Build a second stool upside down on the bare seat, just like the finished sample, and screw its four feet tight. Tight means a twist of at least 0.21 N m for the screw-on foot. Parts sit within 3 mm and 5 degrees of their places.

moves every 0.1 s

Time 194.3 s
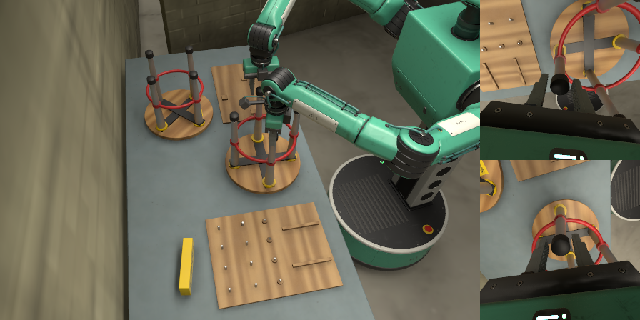C551 R520727505501600499599500516039e563652586 L528728455500600501513499599039e604678400

R501499499500457500500 L501499500500457500500
R501500500500448500500 L501499500500448500500e499496503
R501500500500447500500 L501499500500446500500
R501499500500446500500 L501498500499446500500e499493505
R501499500500446500500 L501499500499446500500
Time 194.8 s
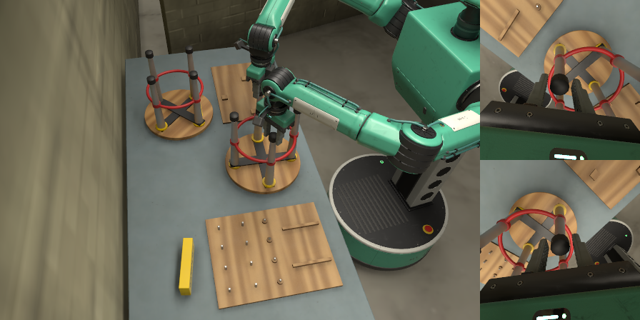C551 R520727505501600500541500591039e560659588 L528728455500600500424500565039e605674400

R502499500500446500500e496510500 L501499501500446500500
R502500499499447500500 L501499500500446500500e500495503
R502499499499447500500 L502499499500446500500
R501499500500446500500 L502499500500446500500e500493504
R501499500500446500500 L501499500500446500500
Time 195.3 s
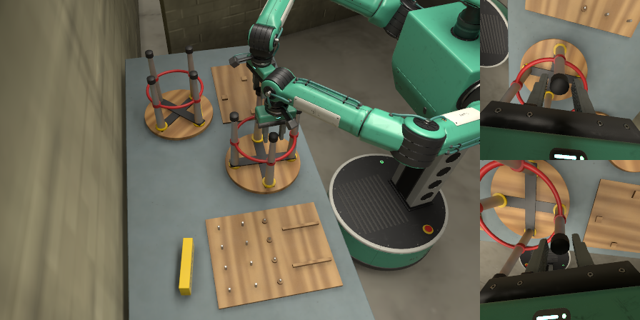C551 R520727505501600500444500583039e558664589 L528728455500600501405501469039e605670401

R501499500500446500500 L501498500500446500500
R501499500499446500500e497509500 L501499500500445500500e499493505
R501500500499447500500 L501499500500446500500
R502500500500447500500 L502498500500446500500e499492506
R502499500500446500500 L502499500500446500500
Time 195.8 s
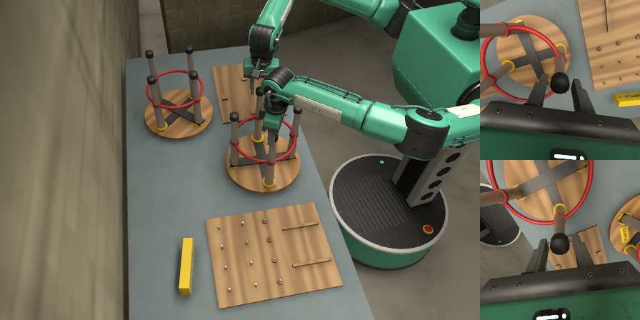C551 R520727505500600500400500495039e557669591 L528728455500600501479501402039e606665403

R501499500500446500500 L501499500500446500500e500492506
R501499500500447500500 L501499500500446500500
R501499500499447500500 L501499500500446500500e500492507
R501499500500447500500e498507498 L501499500500447500500
R501499500500446500500 L501498500500446500500
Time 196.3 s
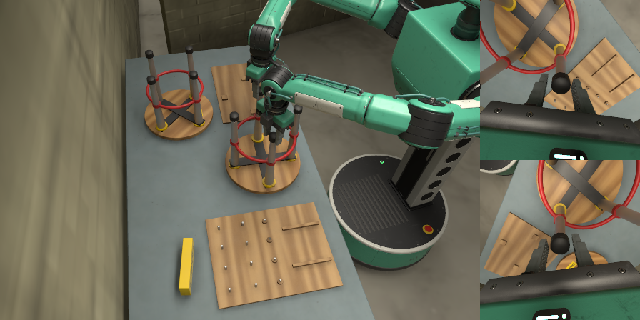C551 R520727505500600499452500412039e556674591 L528728455501600500573500431039e607660406

R502499500500446500500 L502498500500446501500e500492506
R501500500500447500500 L502499499500446500500
R501499500500447500500 L501499500500446500500e499491510
R501499500500447500500 L501499500500446500500
R501499500500450500500e498504497 L501499500500450500500e500490511
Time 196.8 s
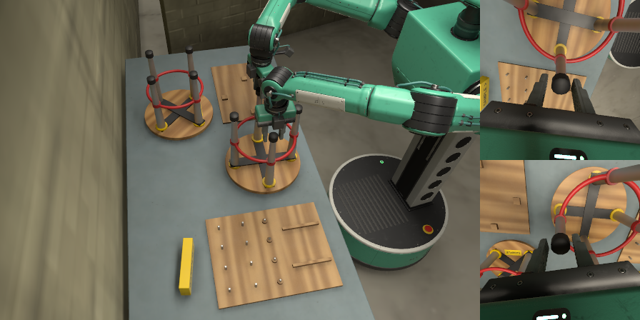C551 R520727505500600499549499413039e555678591 L528728455501600501596499527039e608654409

R502499500500469500500 L501499500500470501500
R502498499500489500500 L502498500500489501500
L502499500500498500500
R501499499500500500461 L501499499500500500461
L501499500500501500500
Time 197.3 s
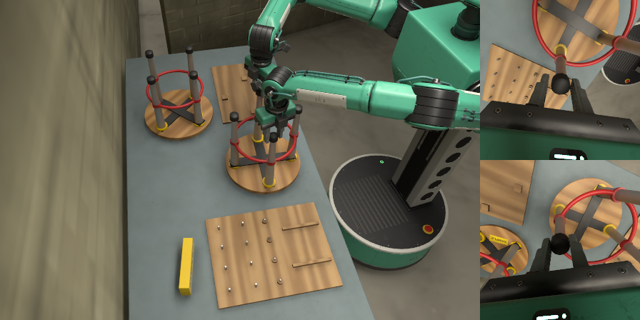C551 R520727505501600499565499424029e555678591 L528728455500600501590499544029e609651411

L501499500
hold
R501499500500504500500 L500499499500504500500
R501499500500524500500 L500499499500523500500
R501499500500544500500 L500499499500544500500e496513494
